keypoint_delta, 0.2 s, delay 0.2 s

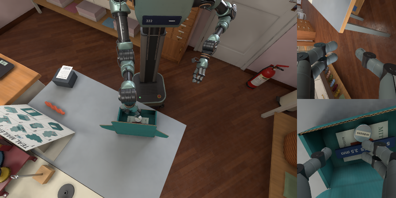R -57 797 291, 0 100 1, 96 0 -27, 51, tips 0 -34 146, 12 33 147, -12 33 147. L 373 748 518, -28 60 -75, -6 77 64, 30, tips 0 24 146, 12 -23 147, -12 -23 147. Base. Camera 914, 6 90 44, 100 -7 0

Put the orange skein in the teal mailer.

R389499513521500528485501479t500500500i500500500m500500500 L498499500501504503501497497t500500500i500500500m500500500 B500500500
